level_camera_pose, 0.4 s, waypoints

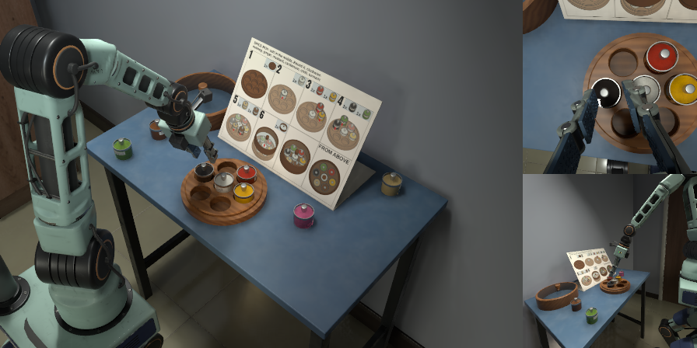R -144 927 1001, 17 91 38, 92 -1 -40, 36. Base. Camera 1053, 0 71 71, 100 0 0
R464732500517591538592499460036 B500500500

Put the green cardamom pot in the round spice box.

R427731519501591542600500497036
